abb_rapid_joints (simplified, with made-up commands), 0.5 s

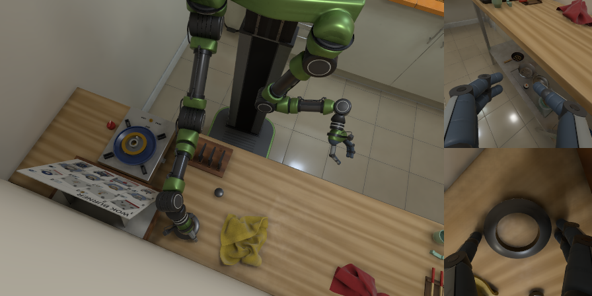R joints -9 49 50 30 -73 130, 766 -66 16, -1 -1 -100, -56 -83 1, 123, tips 0 -71 145, 12 70 146, -12 69 147. L joints 94 -26 137 65 -99 43, 240 517 41, 53 63 -57, 76 -65 0, 50, tips 0 34 145, 12 -33 147, -12 -33 147. Torso joints 546. Base. Camera 866 75 1190, -38 -9 -92, -33 94 4
T_ROB_R: MoveAbsJ [-8.6,49.4,49.9,29.6,-72.6,130.2], v10, fine, tool0;
T_ROB_R: g_MoveTo 123.1;
T_ROB_R: Set_thumb [0.0,-70.8,145.5];
T_ROB_R: Set_index [11.5,69.7,146.4];
T_ROB_R: Set_middle [-11.5,69.1,146.8];
T_ROB_L: MoveAbsJ [94.0,-26.1,136.7,65.3,-98.7,42.7], v10, fine, tool0;
T_ROB_L: g_MoveTo 49.6;
T_ROB_L: Set_thumb [0.0,33.8,145.2];
T_ROB_L: Set_index [11.5,-32.9,146.7];
T_ROB_L: Set_middle [-11.5,-32.9,146.7];
Set_torso [546.4];
Set_base [0.0,0.0,0.0];

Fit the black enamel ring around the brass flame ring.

T_ROB_R: MoveAbsJ [-8.5,49.4,49.5,29.7,-72.2,129.9], v10, fine, tool0;
T_ROB_R: g_MoveTo 98.9;
T_ROB_R: Set_thumb [0.0,-58.8,145.4];
T_ROB_R: Set_index [11.5,56.7,146.4];
T_ROB_R: Set_middle [-11.5,57.3,146.7];
T_ROB_L: MoveAbsJ [93.9,-26.1,136.7,65.3,-98.6,42.7], v10, fine, tool0;
T_ROB_L: g_MoveTo 49.7;
T_ROB_L: Set_thumb [0.0,33.7,145.3];
T_ROB_L: Set_index [11.5,-32.5,146.1];
T_ROB_L: Set_middle [-11.5,-32.5,146.1];
Set_base [0.0,-0.1,0.0];
